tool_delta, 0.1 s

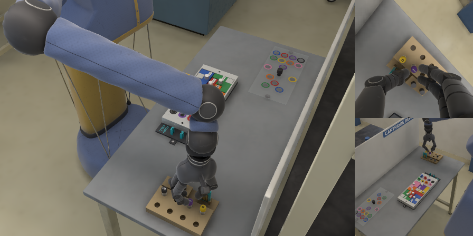R 50 972 579, -6 100 -1, -98 -6 -20, 19, tips 0 -22 177, 15 20 178, -15 20 178. Base. Camera 1916, 1 74 68, 100 -1 0

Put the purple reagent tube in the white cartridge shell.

R500500505500500499499t500500500i500500500m500500500 B500500500
